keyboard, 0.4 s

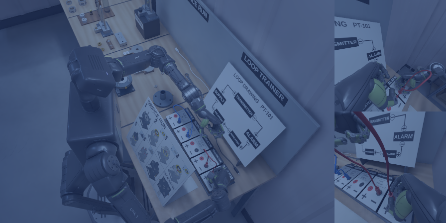R 202 1233 497, -42 73 53, 81 5 58, 2, tips 13 34 106, 19 57 107, 6 45 62, -10 43 56, -22 42 51. L 191 1088 596, -6 65 -75, -100 -1 8, 17, tips 17 -25 107, 17 -69 108, 6 -44 74, -10 -40 66, -22 -39 60. Base. Camera 1294, 0 82 57, 100 1 0

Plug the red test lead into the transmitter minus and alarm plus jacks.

R> a1 f7 x2 thumb 1 1 -1 index -1 1 2
